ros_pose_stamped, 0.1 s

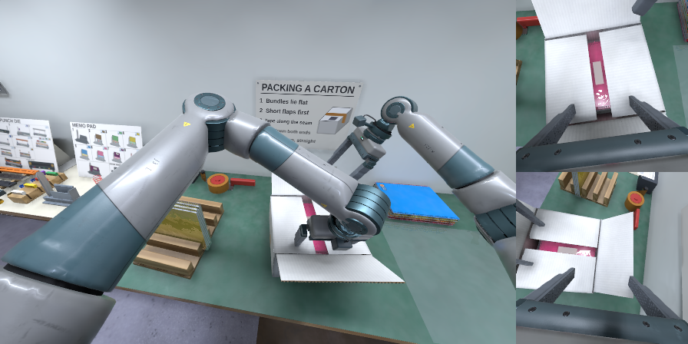R 704 -183 241, 4 41 -91, 99 10 9, 128. L 474 -121 152, 34 5 -94, 14 -99 0, 128. Base. Camera 143 12 637, 79 13 -60, 16 -99 0
right_pose: {position: {x: 0.7038, y: -0.1832, z: 0.2412}, orientation: {x: -0.647, y: -0.732, z: -0.172, w: 0.126}}
right_gripper: {position: 0.1276}
left_pose: {position: {x: 0.4741, y: -0.1214, z: 0.1521}, orientation: {x: -0.982, y: -0.069, z: -0.175, w: 0.014}}
left_gripper: {position: 0.1275}
base: {forward: 0.0000, left: 0.0000, turn_left: 0.000}

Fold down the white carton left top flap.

right_pose: {position: {x: 0.7472, y: -0.1802, z: 0.2441}, orientation: {x: -0.635, y: -0.747, z: -0.162, w: 0.112}}
left_pose: {position: {x: 0.4738, y: -0.1217, z: 0.1498}, orientation: {x: -0.982, y: -0.069, z: -0.173, w: 0.011}}
left_gripper: {position: 0.1280}
